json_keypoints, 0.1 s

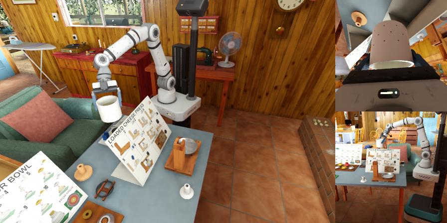R 639 125 336, 37 49 -79, -80 60 0, 104. Base. Camera 980 810 789, -61 -54 -58, -64 77 -4
{"arm": {"points": [594.5, 66.0, 431.0, 688.1, 88.2, 336.4, 589.0, 162.3, 336.6]}, "base": [0.0, 0.0, 0.000]}

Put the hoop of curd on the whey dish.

{"arm": {"points": [557.8, 96.9, 457.8, 646.0, 127.1, 363.3, 551.4, 190.3, 363.6]}}
